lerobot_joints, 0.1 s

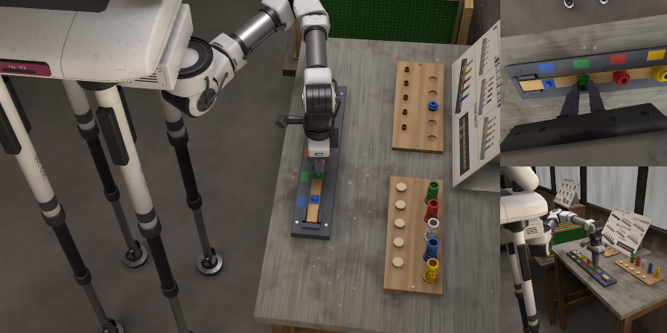R joints -57 99 79 137 75 90 92, 549 -70 952, 0 0 -100, -13 99 0, 18. Torso joints 619. Base. Camera 683 -1177 2352, -16 60 -78, 98 18 -7
{"j1.pos": -57.4, "j2.pos": 99.4, "j3.pos": 79.1, "j4.pos": 137.4, "j5.pos": 75.5, "j6.pos": 90.5, "j7.pos": 91.7, "grip.pos": 16, "t1.pos": 618.9, "forward.pos": 0.0, "left.pos": 0.0, "turn_left.pos": 0.0}

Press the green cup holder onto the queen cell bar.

{"j1.pos": -57.4, "j2.pos": 99.1, "j3.pos": 80.0, "j4.pos": 137.7, "j5.pos": 76.4, "j6.pos": 90.1, "j7.pos": 91.6, "grip.pos": 8, "t1.pos": 618.9, "forward.pos": 0.0, "left.pos": 0.0, "turn_left.pos": 0.0}
